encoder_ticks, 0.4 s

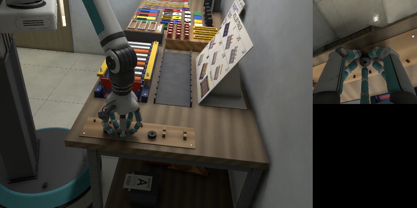R joints 62 55 86 0 39 -144, 345 -528 826, 0 0 -100, 13 99 0, 40, tips 0 -28 147, 27 -9 147, 17 23 146, -17 23 147, -27 -9 147. Torso joints 728. Base. Camera 221 -1242 1425, 26 78 -56, 96 -27 6
2750,2674,3021,2047,2496,409,40,0,-28,147,27,-9,147,17,23,146,-17,23,147,-27,-9,147,728,0,0,2048

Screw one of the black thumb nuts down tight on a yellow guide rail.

2749,2682,3017,2047,2492,410,40,0,-27,147,26,-8,147,16,22,146,-17,23,147,-26,-8,147,728,0,0,2048
